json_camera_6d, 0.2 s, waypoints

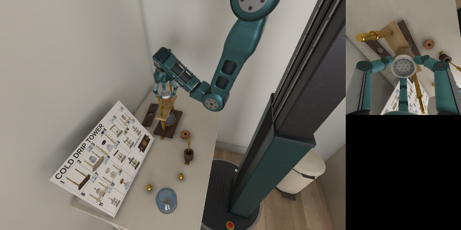R -40 -115 860, 6 70 71, 20 69 -70, 52, tips 0 -34 153, 30 18 152, -29 17 152. Base. Camera 1474, -7 -71 -70
{"arm": {"position": [-0.040, -0.115, 0.860], "rotation": [0.978, -0.187, 0.098, 0.201, 0.686, -0.699], "gripper": 0.052, "thumb": [0.000, -0.034, 0.153], "index": [0.030, 0.018, 0.152], "middle": [-0.029, 0.017, 0.152]}, "base": [0.000, 0.000, 0.000]}

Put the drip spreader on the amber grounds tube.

{"arm": {"position": [-0.040, -0.110, 0.866], "rotation": [0.980, -0.180, 0.089, 0.189, 0.681, -0.707], "gripper": 0.037, "thumb": [0.000, -0.022, 0.149], "index": [0.016, 0.008, 0.147], "middle": [-0.015, 0.009, 0.147]}, "base": [0.001, 0.000, 0.000]}
